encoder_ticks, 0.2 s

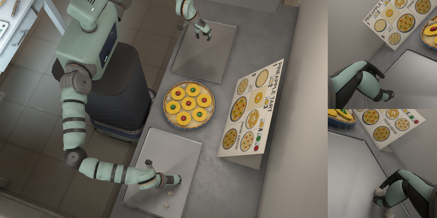R joints 41 80 -39 81 107 -48 -3, 567 -456 22, 0 0 -100, 94 34 0, 11, tips 13 23 104, 13 55 105, 6 37 60. L joints 94 85 -86 128 77 -72 96, 504 241 135, -1 0 -100, -100 0 1, 24, tips 13 -14 105, 13 -65 106, 5 -37 62. Torso joints 180. Base. Camera 694 -605 1293, -20 34 -92, 94 32 -9
2515,2955,1605,2973,3262,1499,2011,11,13,23,104,13,55,105,6,37,60,3123,3018,1074,3503,2929,1228,3143,24,13,-14,105,13,-65,106,5,-37,62,180,0,0,2048

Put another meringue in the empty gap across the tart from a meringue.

2529,2978,1605,3012,3252,1486,2053,7,13,25,104,14,53,105,6,36,60,3123,3018,1074,3503,2929,1229,3143,24,13,-14,105,13,-65,105,5,-36,62,180,0,0,2048
